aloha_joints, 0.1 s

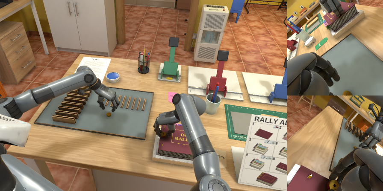R joints 68 47 -55 77 111 -79 -62, 617 -105 92, 0 -1 -100, -19 98 -1, 16, tips 16 30 123, 25 62 124, 6 62 124, -13 40 59. L joints 49 58 -40 87 94 -68 -38, 639 226 68, 0 2 -100, -41 91 2, 36, tips 16 -21 124, 26 -73 125, 6 -73 125, -13 -40 66. Torso joints 555. Base. Camera 12 -329 870, 66 37 -65, 50 -86 3
[0.854, 1.016, -0.694, 1.523, 1.641, -1.188, -0.656, 0.37, 0.016, -0.021, 0.124, 0.026, -0.073, 0.125, 0.006, -0.073, 0.125, -0.013, -0.040, 0.066, 1.186, 0.821, -0.960, 1.347, 1.931, -1.375, -1.085, 0.16, 0.016, 0.030, 0.123, 0.025, 0.062, 0.124, 0.006, 0.062, 0.124, -0.013, 0.040, 0.059, 0.555, 0.000, 0.000, 0.000]

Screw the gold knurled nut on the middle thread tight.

[0.854, 1.017, -0.694, 1.525, 1.639, -1.188, -0.655, 0.37, 0.017, -0.021, 0.124, 0.026, -0.073, 0.125, 0.006, -0.073, 0.125, -0.013, -0.041, 0.066, 1.116, 0.981, -0.997, 1.631, 1.752, -1.070, -0.542, 0.01, 0.018, 0.043, 0.119, 0.025, 0.057, 0.122, 0.006, 0.054, 0.121, -0.013, 0.041, 0.057, 0.555, 0.000, 0.000, 0.000]
